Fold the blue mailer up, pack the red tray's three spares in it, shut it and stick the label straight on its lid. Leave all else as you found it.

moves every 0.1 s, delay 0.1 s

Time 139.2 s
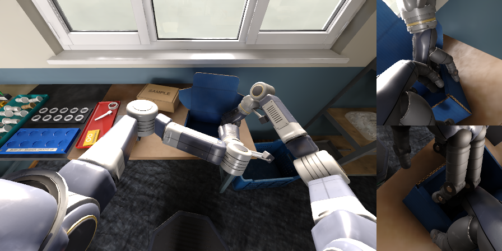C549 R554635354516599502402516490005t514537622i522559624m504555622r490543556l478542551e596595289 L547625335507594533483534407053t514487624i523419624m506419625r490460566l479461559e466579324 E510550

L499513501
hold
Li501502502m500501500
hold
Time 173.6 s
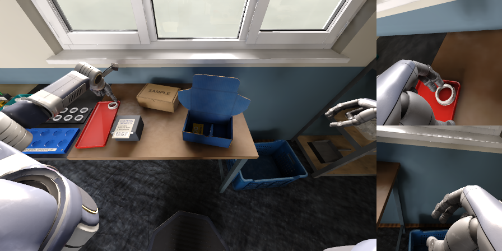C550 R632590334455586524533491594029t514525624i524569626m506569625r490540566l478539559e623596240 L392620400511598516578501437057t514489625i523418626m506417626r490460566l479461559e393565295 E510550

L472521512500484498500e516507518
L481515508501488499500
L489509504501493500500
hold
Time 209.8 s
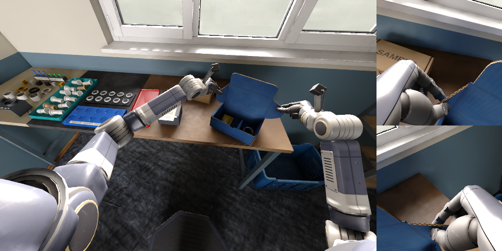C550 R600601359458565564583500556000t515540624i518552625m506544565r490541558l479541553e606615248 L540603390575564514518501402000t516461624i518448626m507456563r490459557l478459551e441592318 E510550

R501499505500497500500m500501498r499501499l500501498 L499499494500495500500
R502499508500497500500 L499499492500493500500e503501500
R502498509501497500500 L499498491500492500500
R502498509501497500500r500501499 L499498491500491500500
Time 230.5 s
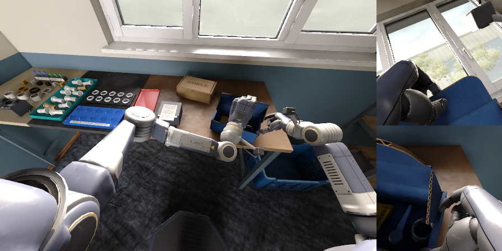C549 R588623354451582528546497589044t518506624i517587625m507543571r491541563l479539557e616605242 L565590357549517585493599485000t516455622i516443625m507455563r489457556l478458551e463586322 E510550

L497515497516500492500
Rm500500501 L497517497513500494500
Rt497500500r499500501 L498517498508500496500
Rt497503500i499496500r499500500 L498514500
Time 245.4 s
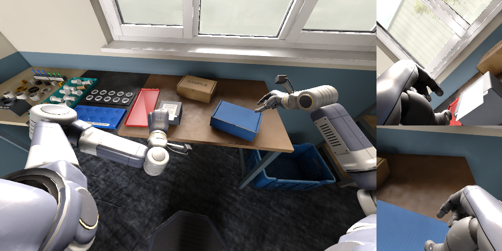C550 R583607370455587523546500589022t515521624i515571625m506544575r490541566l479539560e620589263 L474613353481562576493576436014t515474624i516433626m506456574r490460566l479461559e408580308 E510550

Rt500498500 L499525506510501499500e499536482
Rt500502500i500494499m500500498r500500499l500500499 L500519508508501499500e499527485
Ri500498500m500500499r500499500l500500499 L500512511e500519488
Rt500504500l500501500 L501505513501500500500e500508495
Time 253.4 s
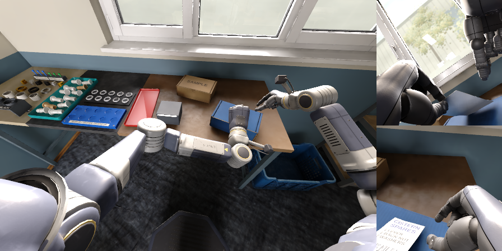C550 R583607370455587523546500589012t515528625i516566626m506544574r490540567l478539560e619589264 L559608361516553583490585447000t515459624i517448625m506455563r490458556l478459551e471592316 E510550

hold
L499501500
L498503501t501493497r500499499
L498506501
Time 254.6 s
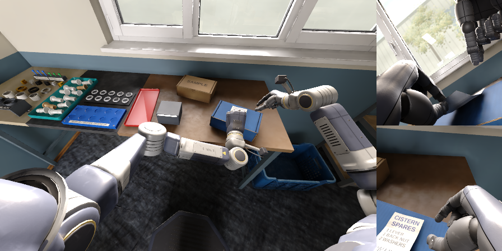C550 R583607370455587523546500589012t515528625i516566626m506544574r490540567l478539560e619589264 L558615362516553583490585448000t515459623i517449625m506455563r490457556l478459551e470596315 E510550

hold
R495501501 L499500499501501500500
R491504503 L499501499501501501500
R485509506 L499503499501501503500
R480512509 L500505499502501503500
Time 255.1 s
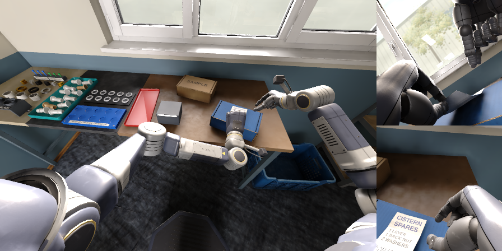C550 R580610371455587523546500589012t515528625i516566626m506544574r490540567l478539560e618590266 L558616362516553583488585449000t515459623i517449625m506455563r490457556l478459551e470596315 E510550

R477513511 L500507499502501502500e503499500
R478513511 L499507499
R481514509 L499504499
R484513507 L499502499
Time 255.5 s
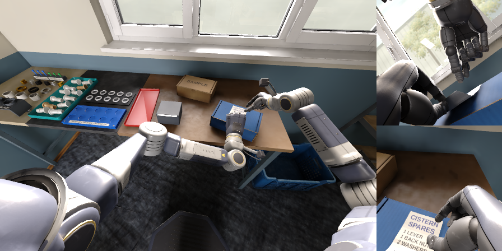C550 R572615375455587523546500589012t515528625i516566626m506544574r490540567l478539560e614593271 L559619362515552584486586450000t515459623i517449625m506455563r490457556l478459551e471596314 E510550

R489512504
R493512502
R496511500e498502501
R498511499
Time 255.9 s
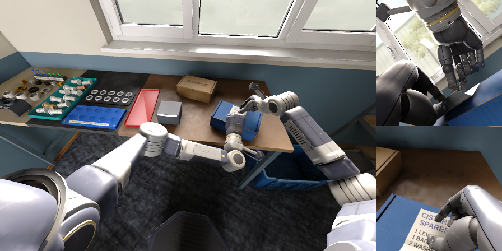C550 R568621377455587523546500589012t515528625i516566626m506544574r490540567l478539560e612595272 L559619362516552584486585450000t515459623i517449625m506455563r490457556l478459551e471596314 E510550

R499509499
R499511499499500499500t499500500i499501500
Rt498500500
hold
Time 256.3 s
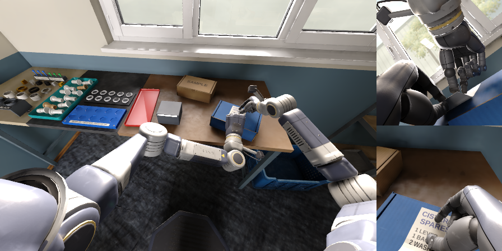C550 R568621378455586524545498589012t517528624i516565625m506544574r490540567l478539560e612595272 L559619363516552584486586450000t516460623i517449625m506455563r490457556l478459551e471596315 E510550

Rt497500500i498501500
R499511499
Rt496500500 Lt501494498i501507497
Ri498502500 Lt500498499i500503499
Lt500501500i500499500
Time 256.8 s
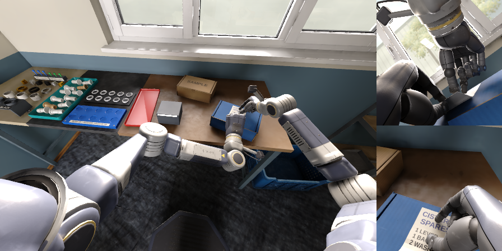C550 R568621378455586524545499589012t516528624i515565625m506544574r490540567l478539560e612595272 L559619363516552584486586450000t516460623i517449625m506455563r490457556l478459551e471596315 E510550

Rt496500500 Lt500502500i500498500
Lt500503500i500496500
L499499500t500504500i499495500
Lt499513500i498487500m500502503r500502504l500500503
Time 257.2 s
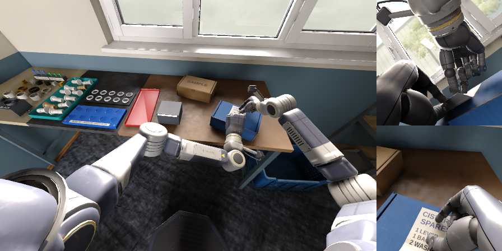C549 R568621378455586524545499589012t516528624i515565625m506544574r490540567l478539560e612595273 L559619363516552584486586450000t516463624i517446625m506455563r490457556l478459551e471596315 E510550

Rt495500500 Lt499514500i498488500m500501504r500501503l500501503
Lt499514500m500501508r500502507l501502506
Lt500509500i500496501r500501504l500501503
Lt499508500m500500503
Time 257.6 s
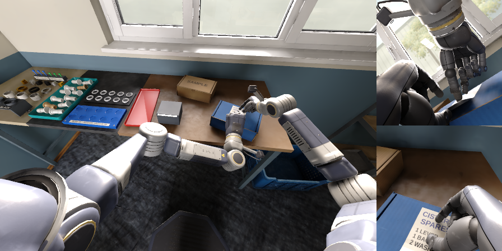C550 R568621378455586524545499589012t516528624i515565625m506544574r490540567l478539560e612595273 L559619363516551584486586450014t516475624i515434625m507457569r490459561l478460555e471596315 E510550

Ri499502501 L499500498m500500502r500500502l500500502
L499499498t499507501m500500502
Rt494500500i499503501 L499499497r500500502
L498499497t498505501m500500502r500500502l501500502
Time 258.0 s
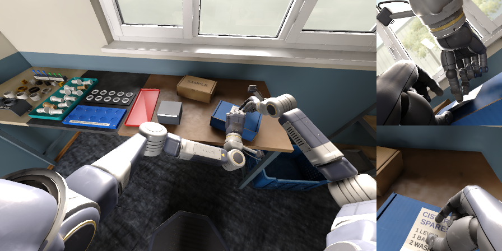C550 R568621378455586524545499589012t516527624i515565625m506544574r490540567l478539560e612595272 L559618363516551584486586450018t516477624i515433626m507457572r490459564l478460558e471596315 E510550

L498499495m500500502
L497499493r500500502
Ri499504500 L495500492t499501501
Rt493500499 L494500492
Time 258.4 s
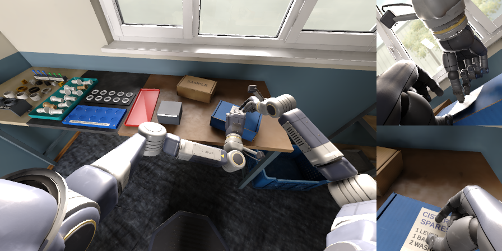C549 R568621378455586524545498589011t516528624i515565625m506544574r490540567l478539560e612595273 L558617361516552584486586450021t514480624i515433626m507457574r490459566l479460559e470596316 E510550

L493500488t500498500
Rt493499500 L491499485t500497500
Rt495500500i499502501 L488497481t501494499e493502501
Rt499505499i501497499m500500499r500500499l501500499 L485495480499500501500e490500502
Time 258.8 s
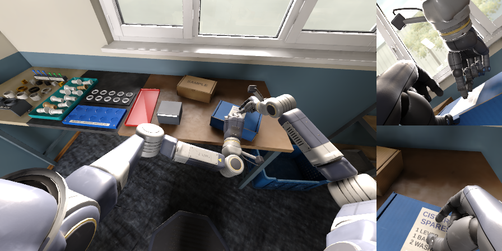C549 R568621378455586524545499589012t516528624i515566625m506544574r490540567l478539560e612595273 L554617355516552584486586450018t514478625i515433626m507457574r490459566l479460559e467598315 E510550

Rt499509498i501492498m500500497r500500497l501500497 L479491486497501501500e480499504
Rt500511498i502490498 L473488493495503501500e469496507
Ri501492498m500500497r500500497 L466483503492504501500t500499500e457490509
Rm500500497r500500497l501501497 L461479512490505502500e448484508
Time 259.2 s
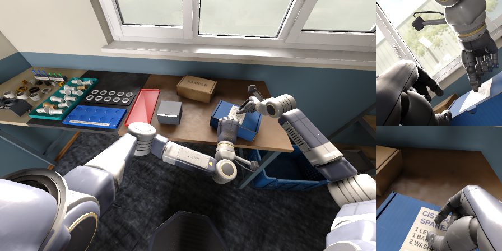C550 R568622378455586524545499589002t519535623i517559623m506544571r490540564l479539557e612595273 L545613349518557581483582446015t515474624i515433626m507457574r490459566l479460559e454595318 E510550

Rt497501499i499500500m500500497r500500497 L458477515489505502500e443480505
Rt496497501i499503502m500500497r500500497 L457478515489505502500e442478500
Rt496495501i499505502m500500497r500501497l500500498 L458478515489506502500e442475494
Rt497494501i499506502r500501499l500501499 L461478515490506502500e446473490
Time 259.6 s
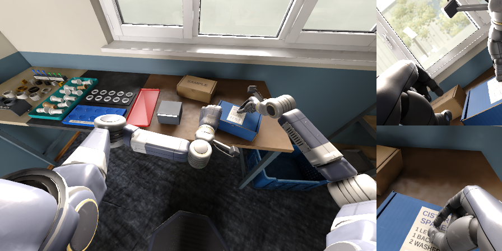C550 R568622378456586524545499589000t519537622i517556622m507544568r490540561l479540555e612595272 L527604355521569569476572435014t515474624i515433626m507457574r490459566l479460559e429586317 E510550

Rt496494501i498507502m499500500 L470483511492504501500e459477490
Rt496493502i498508503m500500502r500501502l500500502 L480489506495502501500
Rm500500503 L490494503497501501500
Rm500500503r500500503l500499503
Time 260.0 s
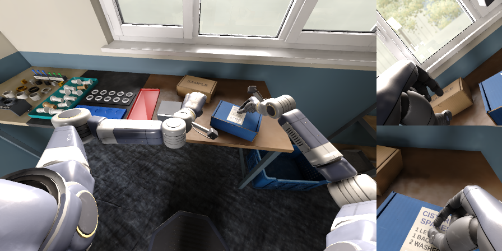C550 R568622378456586524546498589000t519536622i517556623m506544568r490541561l479540555e612595272 L515597358524576560471564429014t515474624i515433626m507457574r490459566l479460559e416578314 E510550

Rt497493502i499508502m500500503 L500500501500500500500
hold
Ri499509502m500500502r500500501l500500501
R499504499
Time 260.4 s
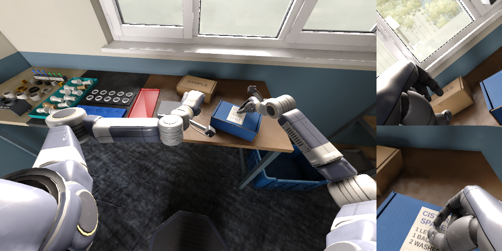C550 R568622378456586524545499589000t519536622i517557623m506544571r490541563l479540557e612595272 L515597359524577559471564429014t515474624i515433626m507457574r490459566l479460559e416578314 E510550

R499499499r500500501
R499490498m500500501l501500501
R498482497
R495480491t499497501i499502501m500500502r500500502l500500502
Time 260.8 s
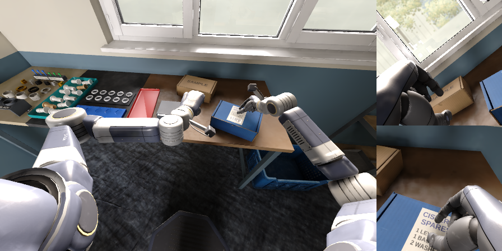C550 R568618377456587523546500589010t516529624i516564625m506544573r491541564l479540558e612593272 L515597358524577559471564429014t515474624i515433626m507457574r490459566l479460559e416578313 E510550

R492484484t499498500
R490493479l500499501e505500492
R489501478
R491507484
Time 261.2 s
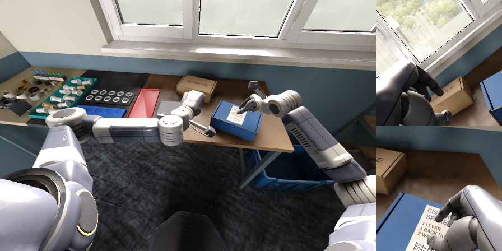C550 R564615370456587523546499589012t515528624i515566626m506544574r491541566l479539560e614594269 L515597358524577559471564429014t515474624i515433626m507457574r490459566l479460559e416578313 E510550

R494512491
R498515496
R500516498
R500513499
